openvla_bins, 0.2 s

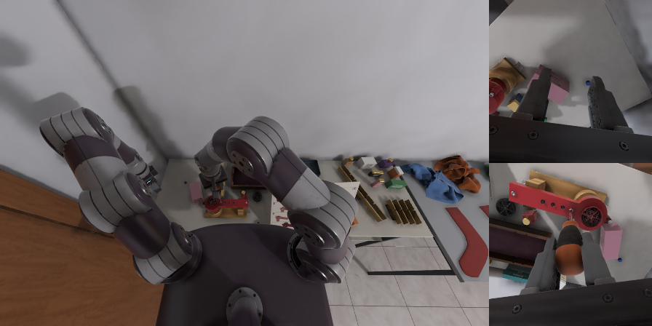R -119 108 716, 0 55 83, -90 36 -24, 29. L -421 108 784, 1 57 82, -68 -60 42, 46. Base. Head 0 56. Camera 1729, 0 -56 -83

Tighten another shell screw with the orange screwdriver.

127 128 128 128 176 199 48 128 128 128 128 128 128 125 128 128 128 128 128
